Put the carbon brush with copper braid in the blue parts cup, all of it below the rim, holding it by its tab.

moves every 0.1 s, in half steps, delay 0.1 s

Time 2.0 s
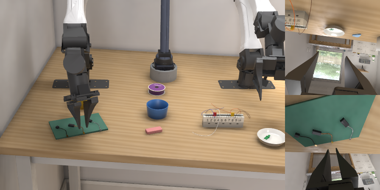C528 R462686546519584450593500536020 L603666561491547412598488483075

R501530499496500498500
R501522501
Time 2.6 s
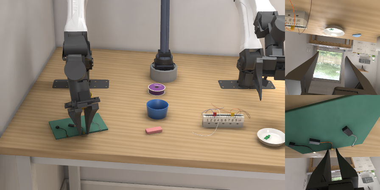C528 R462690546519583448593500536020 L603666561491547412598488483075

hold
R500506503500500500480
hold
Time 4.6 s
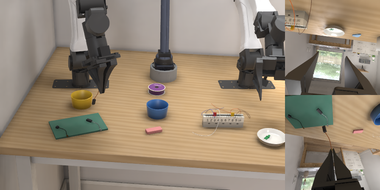C528 R481659558526584452588501548004 L603666561491547412598488483075

R620492546497492500500
R619498544499492501500
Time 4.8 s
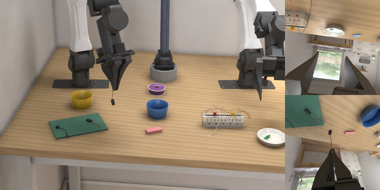C528 R491659562527583452587501550004 L603666561491547412598488483075

R615502540500490500500
R606508537500490500500
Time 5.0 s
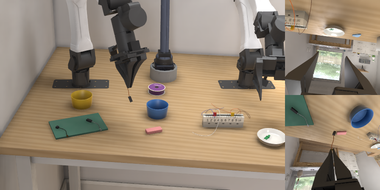C528 R501659565528583452585501552004 L603666561491547412598488483075

R598510534500490500500
R581512531499492501500
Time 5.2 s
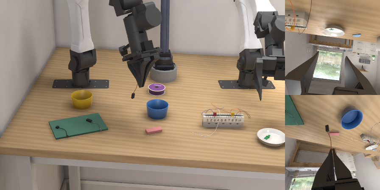C528 R509660568529584454584501555004 L603666561491547412598488483075

R566512526499492501500
R546510520
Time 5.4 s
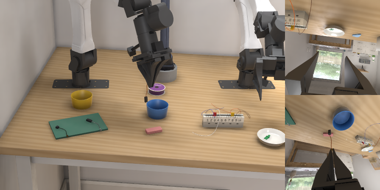C528 R515661571530584454583502556004 L603666561491547412598488483075

R534506512499494499500
R520502506
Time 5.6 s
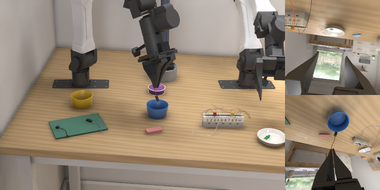C528 R518662572531584455581502558004 L603666561491547412598488483075

hold
R506500500500500500500
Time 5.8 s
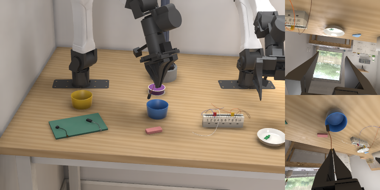C528 R519662573531583455581502559004 L603666561491547412598488483075

R504500499
hold
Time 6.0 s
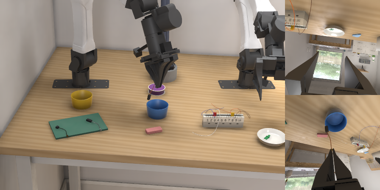C528 R519662572531584455581502559004 L603666561491547412598488483075

hold
hold
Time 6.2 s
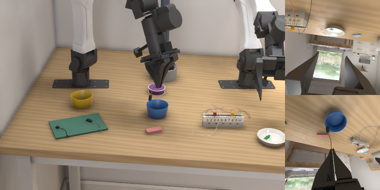C528 R519662572531584455581502559004 L603666561491547412598488483075

hold
hold
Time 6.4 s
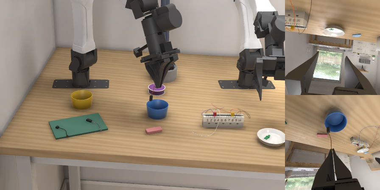C528 R519662572531584455581502559004 L603666561491547412598488483075

hold
hold
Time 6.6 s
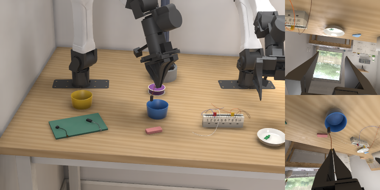C528 R519662572531584455581502559004 L603666561491547412598488483075

hold
hold
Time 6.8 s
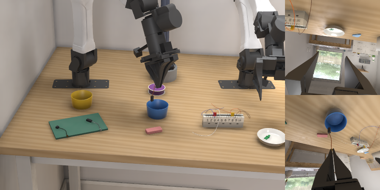C528 R519662572531584455581502559004 L603666561491547412598488483075

hold
hold
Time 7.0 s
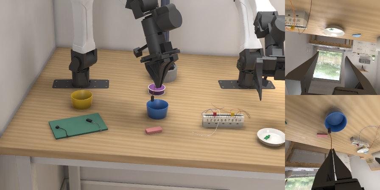C528 R519662572531584455581502559004 L603666561491547412598488483075

hold
hold
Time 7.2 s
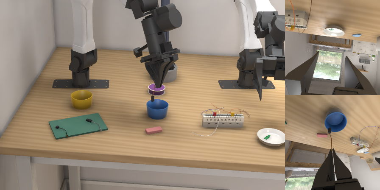C528 R519662572531584455581502559004 L603666561491547412598488483075

R504506499
R504514502500502500500
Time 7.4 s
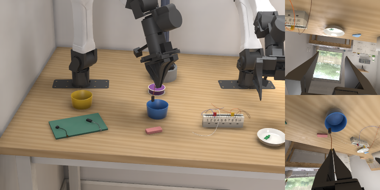C528 R519662572531584455581502559004 L603666561491547412598488483075

R504530502501504499500
R503548506503506500500
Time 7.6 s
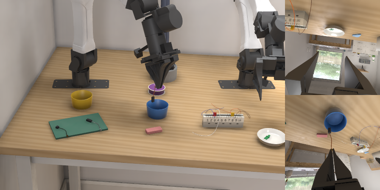C528 R520664572531583454582501558004 L603666561491547412598488483075

R503560509504506502500
R504564510504506502500
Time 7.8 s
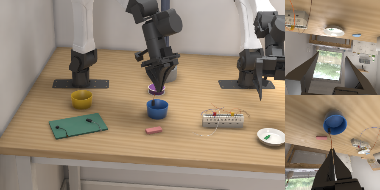C528 R520668573530584455583501556004 L603666561491547412598488483075

R505562517503506500500
R506560524503506500500
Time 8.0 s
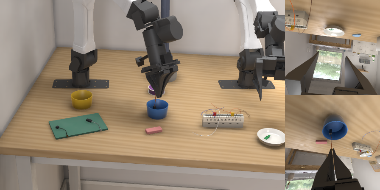C528 R520673574529584455584500555004 L603666561491547412598488483075

R506558530
R503556527
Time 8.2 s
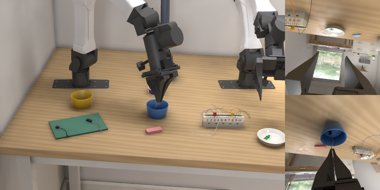C528 R521678577529585455584499554004 L603666561491547412598488483075

R501552521500502500500
R501546513
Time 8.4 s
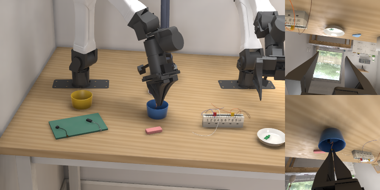C528 R521683579529585455585499553004 L603666561491547412598488483075

R501536507
R501526504
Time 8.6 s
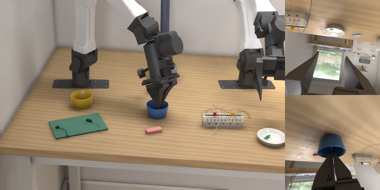C528 R522686579529585455585499553004 L603666561491547412598488483075

R498518504
hold
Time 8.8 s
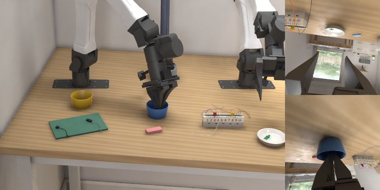C528 R522687579529584455585499553004 L603666561491547412598488483075

hold
hold
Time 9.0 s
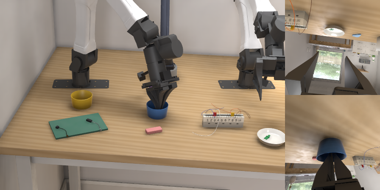C528 R522687580529584455585499553004 L603666561491547412598488483075

hold
R499506501501500501510
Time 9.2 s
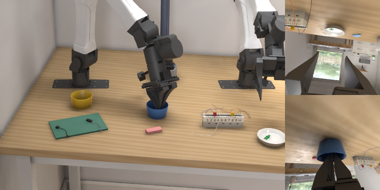C528 R521687580529584455585499553004 L603666561491547412598488483075

hold
R500504503
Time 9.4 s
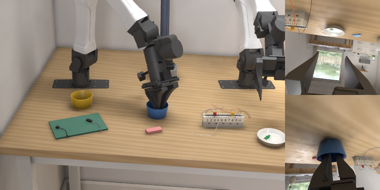C528 R521688579529585455585499553014 L603666561491547412598488483075

hold
R500500503
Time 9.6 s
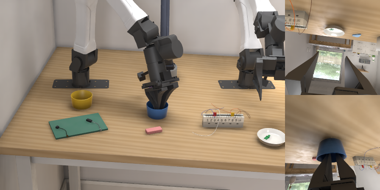C528 R521687579529585455585499553014 L603666561491547412598488483075

R499492501
R500478500
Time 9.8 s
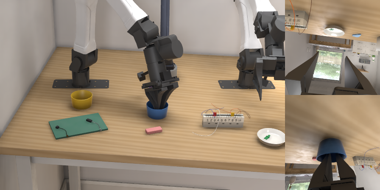C528 R521687580528585455585499553014 L603666561491547412598488483075

R503452500
R503426494
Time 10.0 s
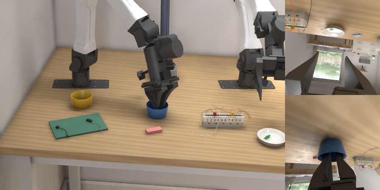C528 R521685580528585456585500553014 L603666561491547412598488483075

R504402496
R503390497499500499540
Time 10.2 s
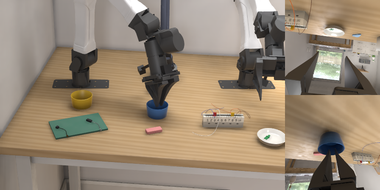C528 R521677579528585456585500553014 L603666561491547412598488483075

R501390499499500499540
R499402501500500500540
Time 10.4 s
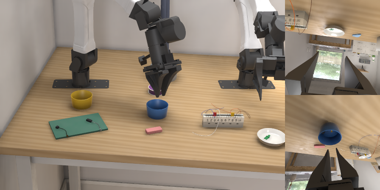C528 R521668578528585455585499553043 L603666561491547412598488483075

R499424501500500500532
R499448501
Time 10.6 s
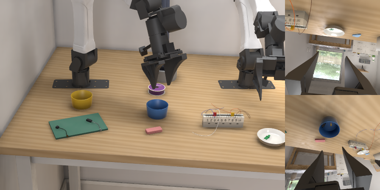C528 R521661578528585456585500553075 L603666561491547412598488483075

R499470501
hold
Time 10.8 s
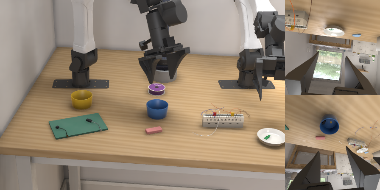C528 R521659579528585456585500553075 L603666561491547412598488483075

hold
hold
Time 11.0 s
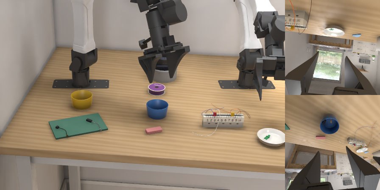C528 R521659579528585456585500553075 L603666561491547412598488483075

hold
hold
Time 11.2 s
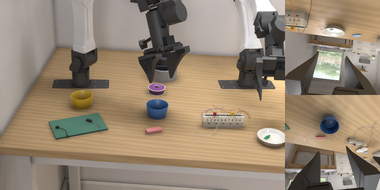C528 R521659579528585456585500553075 L603666561491547412598488483075

hold
hold
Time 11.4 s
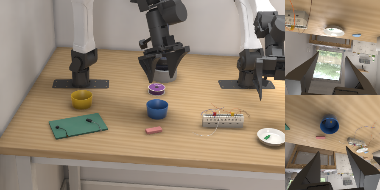C528 R521659579528585456585500553075 L603666561491547412598488483075

hold
hold
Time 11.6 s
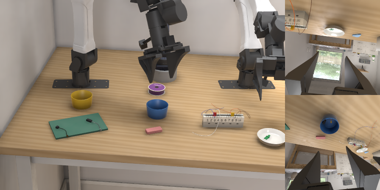C528 R521659579528585456585500553075 L603666561491547412598488483075

done
